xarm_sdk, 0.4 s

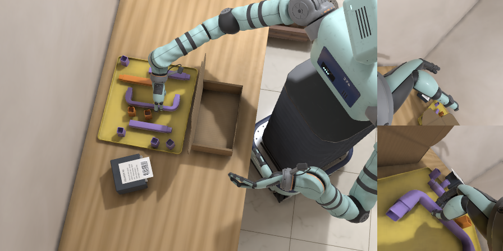R 574 -324 807, 14 17 -97, 61 76 22, 8, tips 13 28 104, 18 49 106, 3 50 105. L 497 92 1221, 25 -97 0, -96 -25 11, 81, tips 13 10 103, 18 -89 104, 3 -89 105. Base. Camera 764 293 2567, -13 -27 -95, -87 50 -2
right.set_servo_cartesian([573.7, -323.8, 807.1, 167.1, -0.1, 141.1])
right.set_gripper_position(88)
right.move_thumb(12.7, 28.2, 104.4)
right.move_index(18.1, 48.9, 105.6)
right.move_middle(3.1, 49.5, 105.4)
left.set_servo_cartesian([497.1, 92.0, 1221.4, 87.6, -83.4, 16.9])
left.set_gripper_position(850)
left.move_thumb(12.7, 10.3, 103.3)
left.move_index(17.8, -89.0, 104.3)
left.move_middle(3.4, -89.5, 105.3)
base.move(0.0, 0.0, 0.0)

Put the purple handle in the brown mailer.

right.set_servo_cartesian([575.8, -323.3, 860.3, 166.2, 2.1, 138.9])
right.set_gripper_position(0)
right.move_thumb(16.7, 58.4, 88.7)
right.move_index(16.3, 27.5, 94.8)
right.move_middle(4.1, 37.5, 99.4)
left.set_servo_cartesian([497.0, 92.2, 1221.5, 87.8, -83.5, 16.7])
base.move(-0.1, 0.1, 0.0)
